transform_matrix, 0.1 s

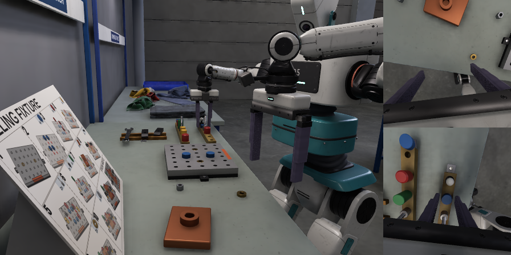R 242 -460 38, 0 0 -100, -95 31 0, 42. L 451 272 128, 0 0 -100, 0 -100 0, 128. Base. Camera 895 758 372, -42 -87 -25, -90 43 2
right matrix: -0.312 -0.950 0.003 0.242 -0.950 0.312 0.001 -0.460 -0.001 -0.002 -1.000 0.038; gripper: 0.042
left matrix: 1.000 0.000 0.000 0.451 0.000 -1.000 -0.001 0.272 0.000 0.001 -1.000 0.128; gripper: 0.128
base: 0.000 0.000 0.000

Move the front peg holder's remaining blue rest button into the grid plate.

right matrix: -0.313 -0.950 0.000 0.242 -0.950 0.313 0.001 -0.460 -0.001 0.000 -1.000 0.038; gripper: 0.000
left matrix: 1.000 0.000 0.000 0.451 0.000 -1.000 -0.001 0.272 0.000 0.001 -1.000 0.129
